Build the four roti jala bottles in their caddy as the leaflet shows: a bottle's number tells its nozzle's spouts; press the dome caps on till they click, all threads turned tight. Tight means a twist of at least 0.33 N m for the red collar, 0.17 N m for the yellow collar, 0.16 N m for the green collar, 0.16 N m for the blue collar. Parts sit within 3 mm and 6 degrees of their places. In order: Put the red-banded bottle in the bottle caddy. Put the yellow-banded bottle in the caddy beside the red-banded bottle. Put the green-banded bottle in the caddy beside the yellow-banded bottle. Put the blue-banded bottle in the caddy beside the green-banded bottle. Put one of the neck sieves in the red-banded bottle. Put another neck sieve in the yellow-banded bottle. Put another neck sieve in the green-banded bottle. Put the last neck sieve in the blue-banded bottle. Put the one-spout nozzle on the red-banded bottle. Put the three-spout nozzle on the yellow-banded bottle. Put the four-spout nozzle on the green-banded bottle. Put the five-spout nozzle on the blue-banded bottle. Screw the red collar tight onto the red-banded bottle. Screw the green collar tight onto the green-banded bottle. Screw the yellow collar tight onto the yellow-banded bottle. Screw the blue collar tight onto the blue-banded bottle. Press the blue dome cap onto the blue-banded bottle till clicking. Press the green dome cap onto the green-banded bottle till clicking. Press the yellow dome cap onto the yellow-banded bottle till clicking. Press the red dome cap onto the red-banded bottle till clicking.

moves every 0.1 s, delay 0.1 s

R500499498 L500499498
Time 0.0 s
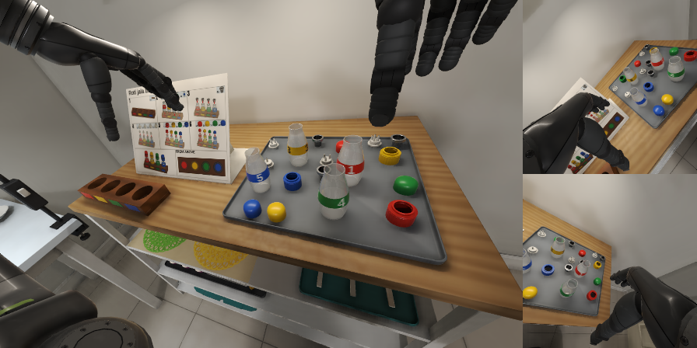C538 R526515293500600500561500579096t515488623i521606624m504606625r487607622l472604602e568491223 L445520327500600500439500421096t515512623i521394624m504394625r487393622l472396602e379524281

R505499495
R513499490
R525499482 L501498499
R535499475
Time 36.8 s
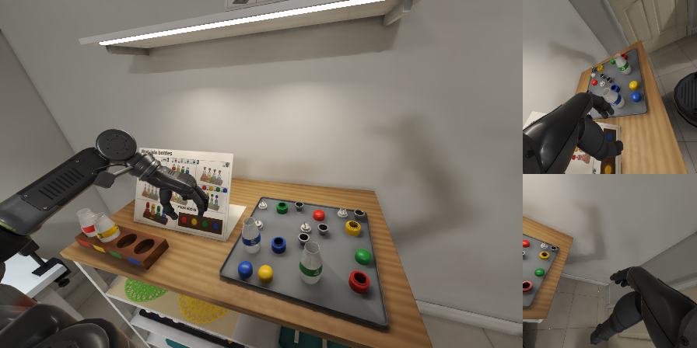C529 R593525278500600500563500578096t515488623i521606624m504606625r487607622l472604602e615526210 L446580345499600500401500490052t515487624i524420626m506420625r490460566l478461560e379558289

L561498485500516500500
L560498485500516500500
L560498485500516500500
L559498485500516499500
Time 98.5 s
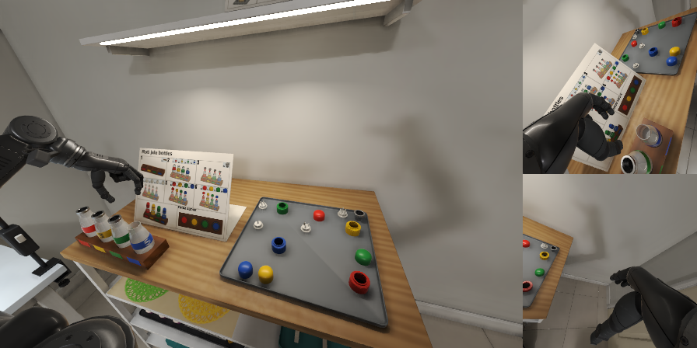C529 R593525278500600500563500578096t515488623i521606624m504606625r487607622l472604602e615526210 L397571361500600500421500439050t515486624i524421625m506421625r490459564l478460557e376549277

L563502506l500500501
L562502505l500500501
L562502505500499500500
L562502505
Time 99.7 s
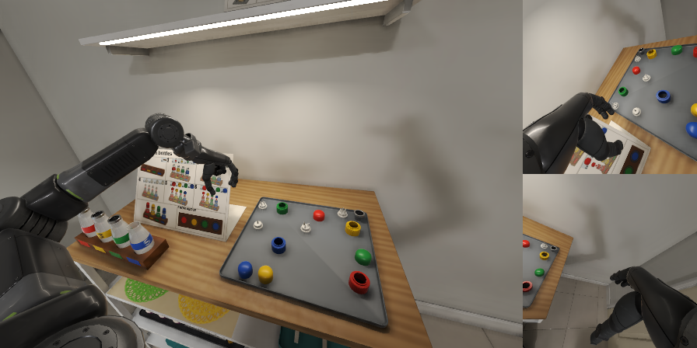C529 R593525278500600500563500578096t515488623i521606624m504606625r487607622l472604602e615526210 L467575369500600500424500436050t515486624i524421625m506421625r490459566l478461560e389553307

L562502505501499500500
L563502505501498500500
L562501504
L562501504e555512532
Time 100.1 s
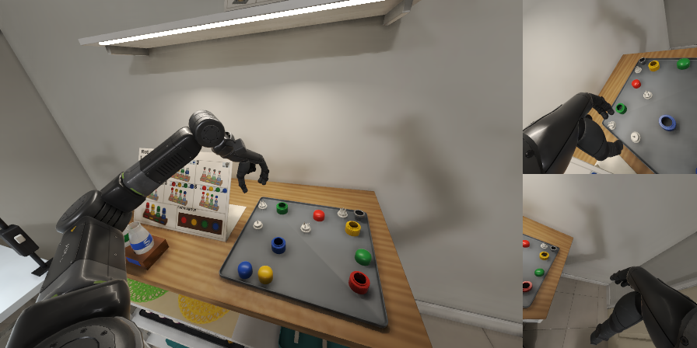C529 R593525278500600500563500578096t515488623i521606624m504606625r487607622l472604602e614526209 L490576371500600500425500434050t515486624i524421625m506421625r490459566l478461560e406563325

L561502504500499500500e553507526
L561502504
L561502504501498500500
L561502504
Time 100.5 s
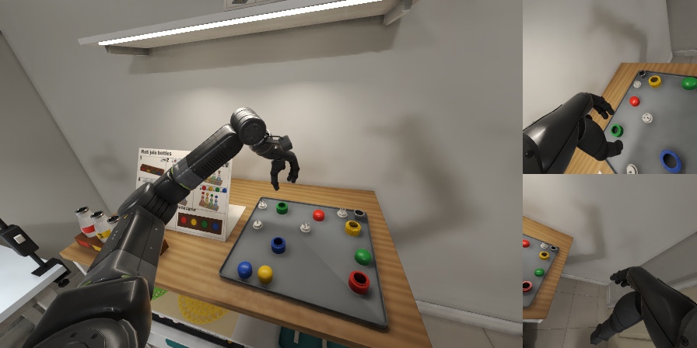C529 R593525278500600500563500578096t515488623i521606624m504606625r487607622l472604602e614526209 L514577374500600499425499433050t515486624i524421625m506421625r490459566l478461560e428566336

L561502504
L561502504501499499500
L562502505
L562501505501498499500
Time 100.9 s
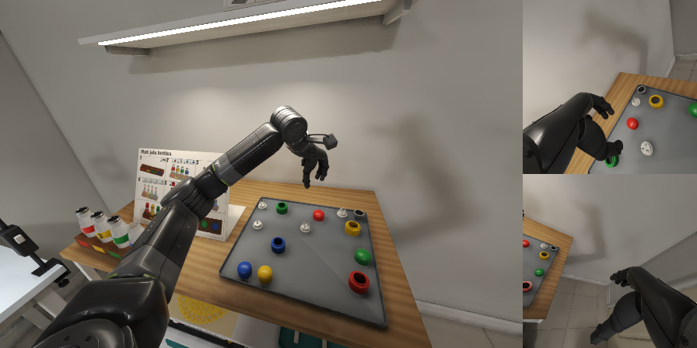C529 R593525278500600500563500578096t515488623i521606624m504606625r487607622l472604602e614526209 L537579376500600500427500432050t515486624i524421625m506421625r490459566l478461560e449567341

L561503505
L559507504
L557515504501499500500
L552526504
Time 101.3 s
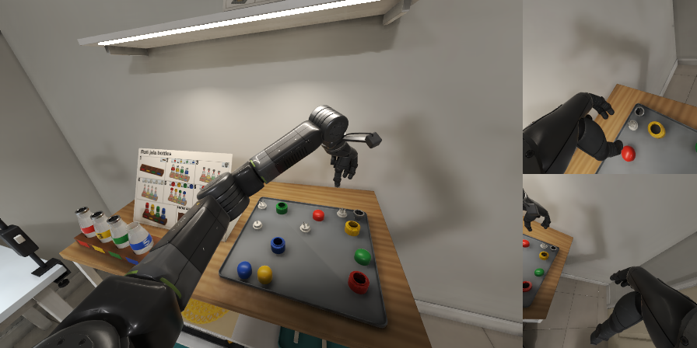C529 R593525278500600500563500578096t515488623i521606624m504606625r487607622l472604602e614526209 L560581378500600500428500431050t515486624i524421625m506421625r490459566l478461560e472564339

L544538504
L530547503e524515489
L518551503500499499500e512520492
L507543502e503519496
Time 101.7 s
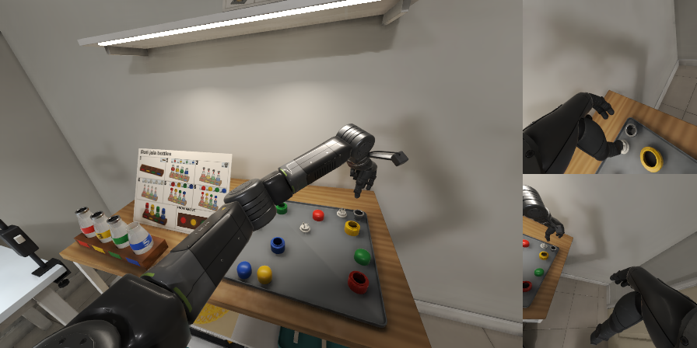C529 R593525278500600500563500578096t515488623i521606624m504606625r487607622l472604602e613526210 L575596380499600500428499430050t515486624i524421625m506421625r490459566l478461560e487567334

L502533501
L499517500501500499500
hold
hold
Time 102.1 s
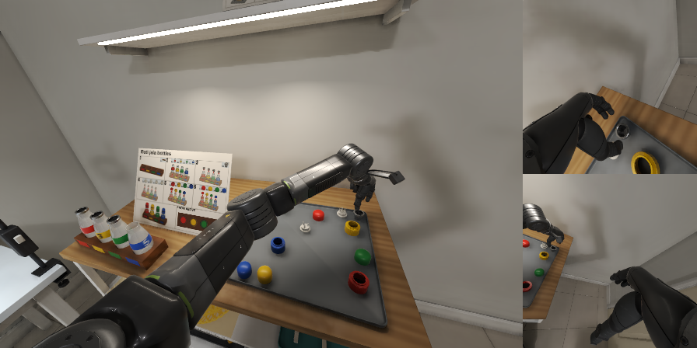C529 R593525278500600500563500578096t515488623i521606624m504606625r487607622l472604602e614526209 L577607380500600500429500430050t515486624i524421625m506421625r490459566l478461560e488572333

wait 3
L498499499
hold
hold
L498498499
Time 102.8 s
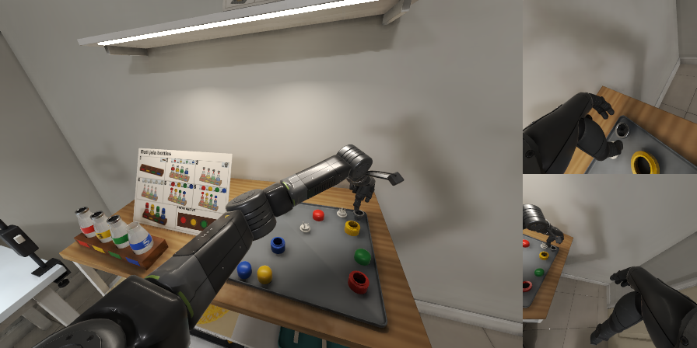C529 R593525278500600500563500578096t515488623i521606624m504606625r487607622l472604602e614526209 L577607380500600500429500430050t515486624i524421625m506421625r490459566l478461560e487573333

hold
hold
L500510499
L500521500
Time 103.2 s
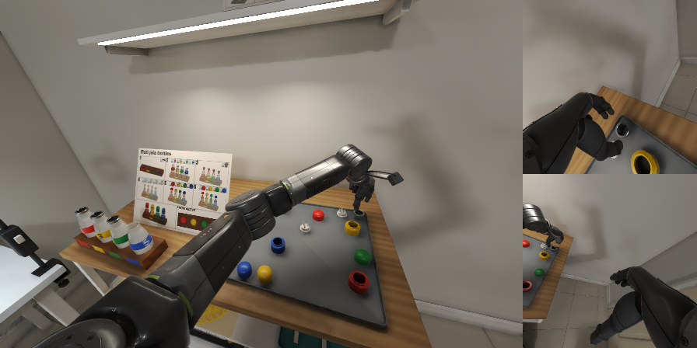C529 R593525278500600500563500578096t515488623i521606624m504606625r487607622l472604602e614526209 L576607380500600500429500430050t515486624i524421625m506421625r490459566l478461560e487573334

L500530499
L500527500500500500500
L500518499
L499506499
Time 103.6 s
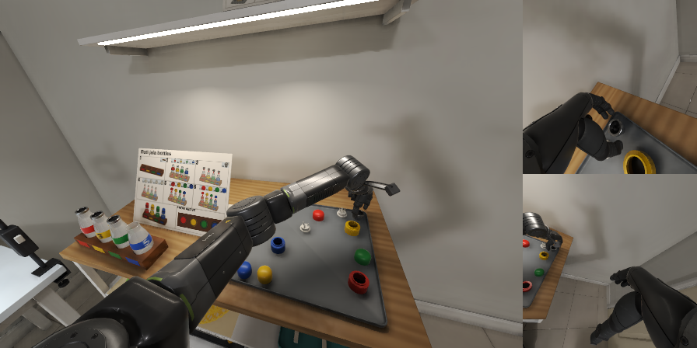C529 R593525278500600500563500578096t515488623i521606624m504606625r487607622l472604602e614526209 L577616380500600500429500430050t515486624i524421625m506421625r490459566l478461560e487578332

hold
Lt500497500i500503500m500503500
L499499500t500491500i500508500m500508500
Lt500488500i500512500m500512500
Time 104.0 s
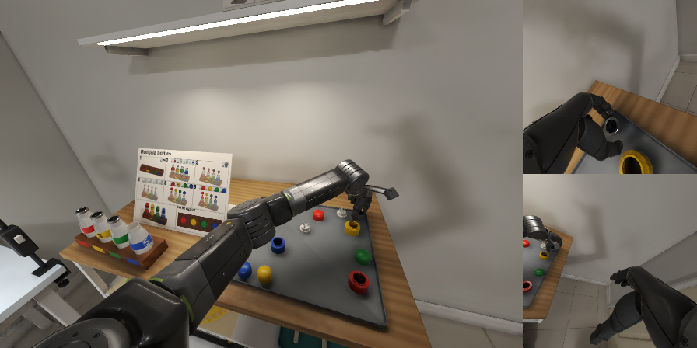C529 R593525278500600500563500578096t515488623i521606624m504606625r487607622l472604602e614526209 L577618380500600500429500430049t515486624i524421625m506422625r490459566l478461560e487579332

Lt500489500i500510500m500510500
Lt500498500i500502500m500501500
Lt500493498i499502499m500502498r500500498l501499498
Lt501487496i499505498m500505497r500500497
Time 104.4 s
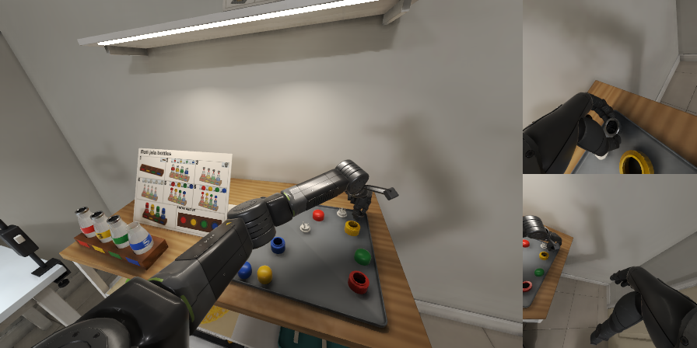C529 R593525278500600500563500578096t515488623i521606624m504606625r487607622l472604602e614526209 L577618380500600500429500430031t515477625i524431626m506431626r490459566l478461560e487579332

Lt501488497l501499497
Lt501488497i499508498m500507498r500500497
Lt501488498l500500498
Lr500500497l500500498
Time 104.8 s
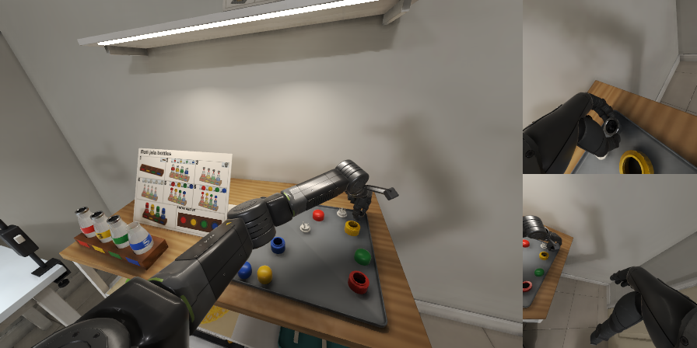C529 R593525278500600500563500578096t515488623i521606624m504606625r487607622l472604602e614526209 L577618380500600500429500430028t515475624i524431625m506431625r490459562l479460557e487579332

Li499507499l500500498
Lt501487497i499506499m500506499r499500497l500499498
hold
L499492499r500499498l500499498
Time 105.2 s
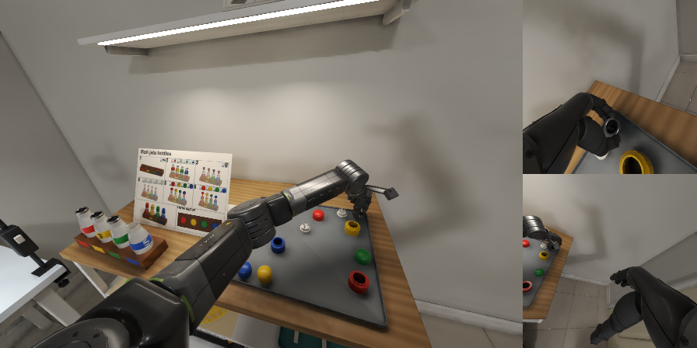C529 R593525278500600500563500578096t515488623i521606624m504606625r487607622l472604602e614526209 L577618380500600500429500430028t515475624i524432625m506432625r490459559l479460554e487579332

L499481499
L492469498500499500500
L478462496500496500500r500499499l500499498
L462465494500493500500
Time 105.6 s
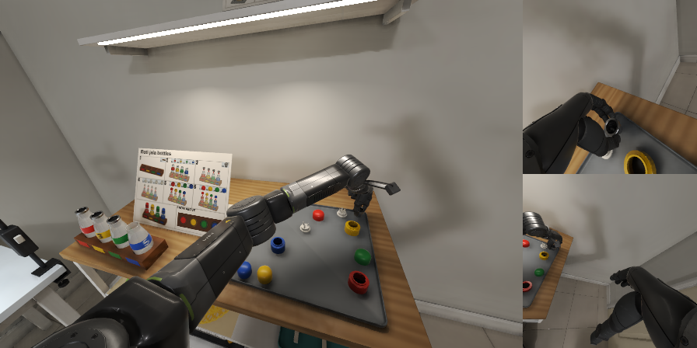C529 R593525278500600500563500578096t515488623i521606624m504606625r487607622l472604602e614526209 L576613380500600500429500430028t515475624i524432625m506432625r490459557l478459552e486576333

L448475493500491500500e452498515
L440486492499489500500r499499499e445502513
L437490491499489500500e444502510
L437490490499488500500
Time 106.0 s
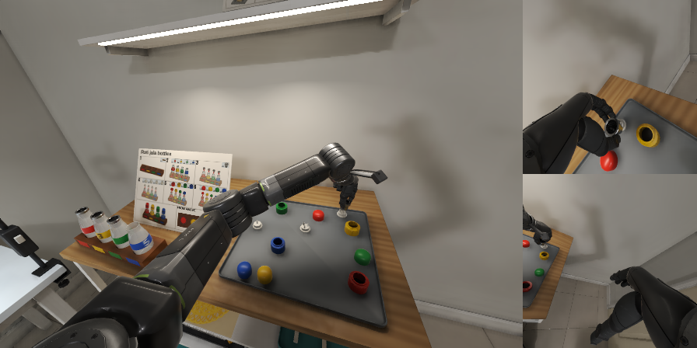C529 R593525278500600500563500578096t515488623i521606624m504606625r487607622l472604602e614526209 L559603377500600501437501422028t515475624i524432625m506432625r490458556l478458550e470575338

L438489490499489501500
L437489490499488501500
L437490490499489501500
L437490490499489500500
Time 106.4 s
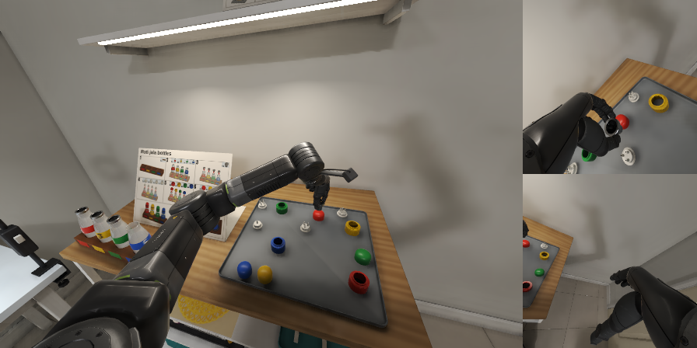C529 R593525278500600500563500578096t515488623i521606624m504606625r487607622l472604602e614526209 L536599374500600501449501414028t515475624i524432625m506432625r490457556l478458550e449576339

L438490491499489501500
L438489491499488501500
L438489490499488501500e448485484
L438489490499488500500
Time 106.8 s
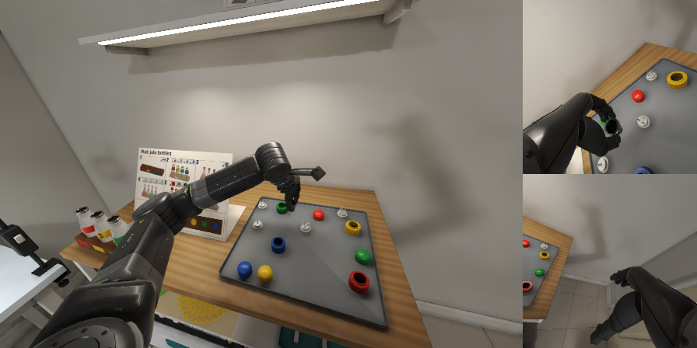C529 R593525278500600500563500578096t515488623i521606624m504606625r487607622l472604602e614526209 L513595370500600500463500407028t515475624i524432625m506432625r490457556l478458550e430574336

L437489490500489500500
L437489490500489501500
L438489490500489501500
L439488490499488500500
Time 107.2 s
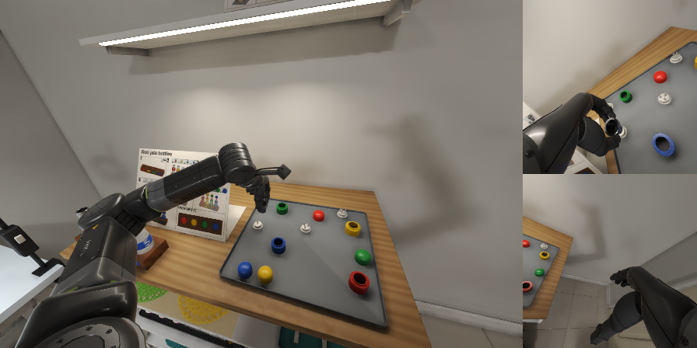C529 R593525278500600500563500578096t515488623i521606624m504606625r487607622l472604602e614526210 L489592367500600501477501403028t515475624i524432625m506432625r490457556l478458550e409567327

L439489490499488500500
L439488490499488500500
L439488489500489501500e461470447
L439488490500489501500
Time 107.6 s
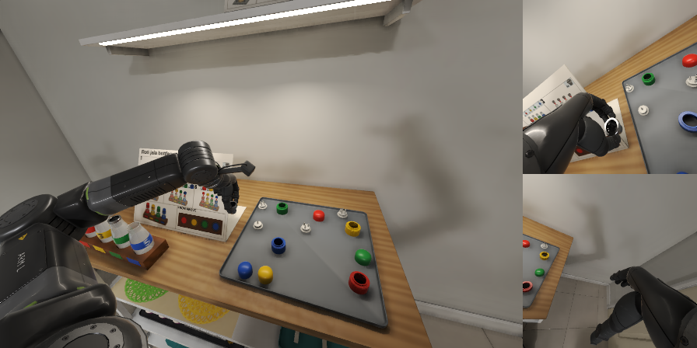C529 R593525278500600500563500578096t515488623i521606624m504606625r487607622l472604602e615526210 L466588363500600500492500400028t515475624i524432625m506432625r490457556l478458550e392555310

L439489490500489500500
L438489491499489500500
L439488490500489500500
L440488490500489500500
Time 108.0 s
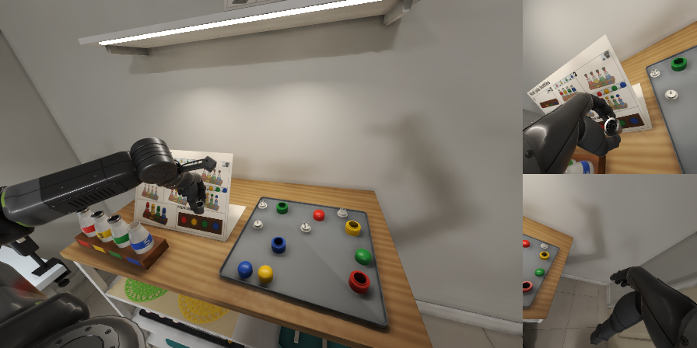C529 R593525278500600500563500578096t515488623i521606624m504606625r487607622l472604602e615526210 L443584360500600500507500400028t515475624i524432625m506432625r490457556l478458550e380544289

L439489490500488501500
L440489491500488501500e493497457
L440489491500488501500
L442491491500489500500
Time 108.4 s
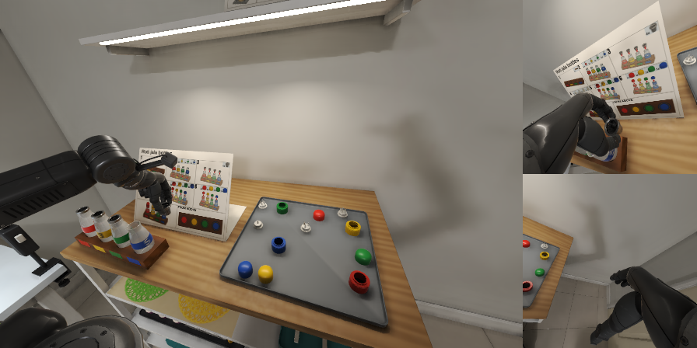C529 R593525278500600500563500578096t515488623i521606624m504606625r487607622l472604602e615526210 L419580356500600500522500402028t515475624i524432625m506432625r490457556l478458550e377540270

L444497491500490500500
L456506493500492501500
L476515496
L493516499
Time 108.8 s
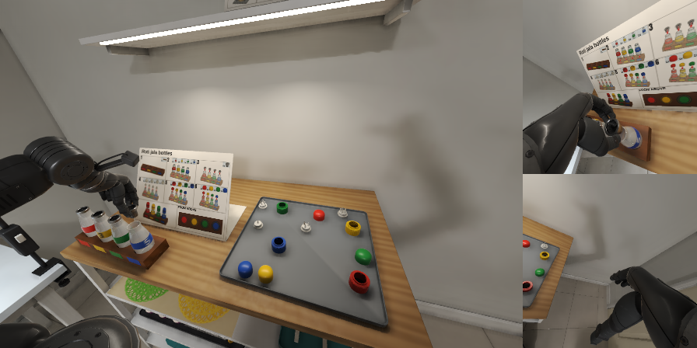C529 R593525278500600500563500578096t515488623i521606624m504606625r487607622l472604602e615526210 L398579353501600500535500406028t515475624i524432625m506432625r490457556l478458550e376541257

L500510500
L501502500500499500500
hold
hold
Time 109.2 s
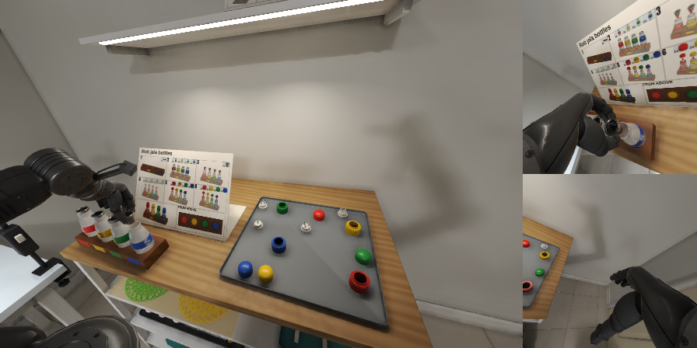C529 R593525278500600500563500578096t515488623i521606624m504606625r487607622l472604602e615526210 L396584352500600500536500407028t515475624i524432625m506432625r490457556l478458550e376542256

hold
hold
L502499501
L503499501
hold
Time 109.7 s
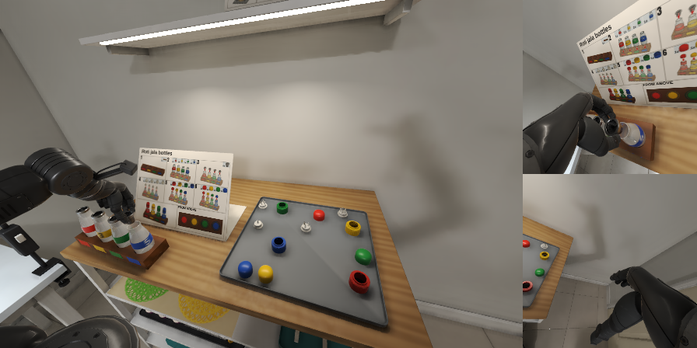C529 R593525278500600500563500578096t515488623i521606624m504606625r487607622l472604602e615526210 L396583352500600500537500407028t515475624i524432625m506432625r490457556l478458550e376542256

hold
hold
L502508500
L501517500
L501524501
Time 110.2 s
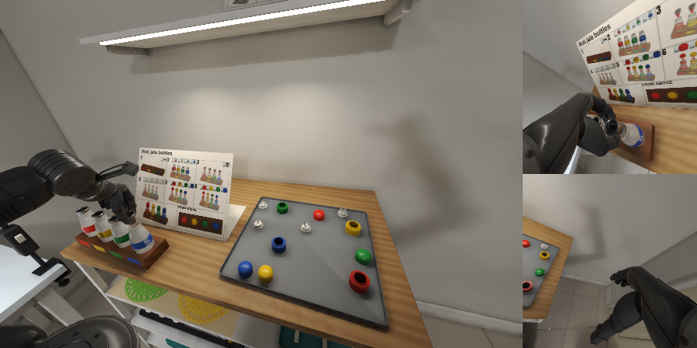C529 R593525278500600500563500578096t515488623i521606624m504606625r487607622l472604602e615526210 L396585353500600500537500407028t515475624i524432625m506432625r490457556l478458550e376542257

L501523500e498508501
L502514500
hold
L501502500
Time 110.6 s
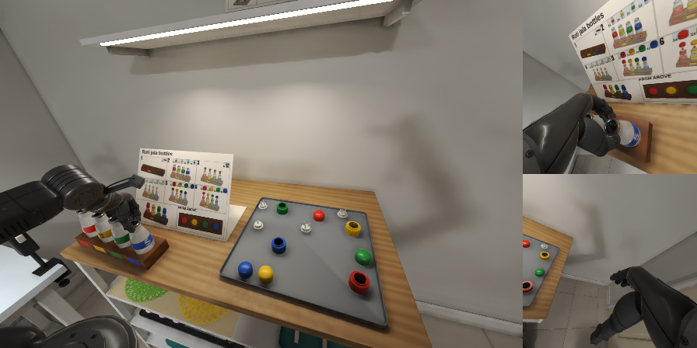C529 R593525278500600500563500578096t515488623i521606624m504606625r487607622l472604602e615526210 L397593353500600500537500407028t515475624i524432625m506432625r490457556l478458550e375544257

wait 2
L501500500t501493499i500503500m500503499
L501499500t500499500i500500501m500501500
L501499501t500501500i500499500m500499500
L501497501t500502500i500498499m500498500
L501488500t500502500i500498499m500498500
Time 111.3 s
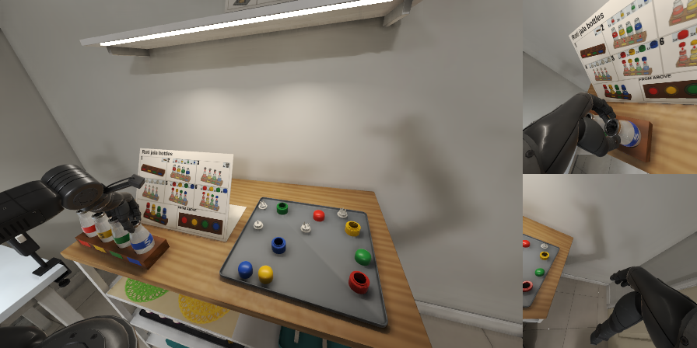C529 R593525278500600500563500578096t515488623i521606624m504606625r487607622l472604602e615526210 L397593353500600500537500407031t515477624i524431626m506431625r490457556l478458550e375544257

L503476500500501500500t500499500i500501500m500501500
L511462499500502500500t500504500i500495500m500495500r500500501l500500501
L522457500500504500500t500506500i500493500m500493500r500502504l500502504
L539466500500506501500r500501503l501502506
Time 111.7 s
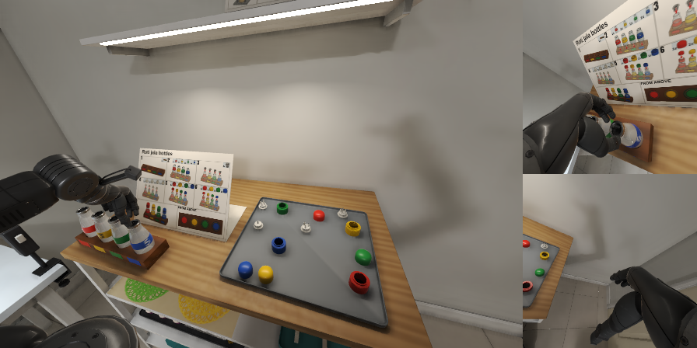C529 R593525278500600500563500578096t515488623i521606624m504606625r487607622l472604602e615526210 L398585353500600500536500407034t514478624i524429625m506429625r490457556l478458551e376542257

L553482501500509501500r500502506l501501503
L560495501500510500500t501501500l501502503e502500530
L562500501500511500500r500500504l501502503e503503535
L562502501500511499500r500500502e505504539
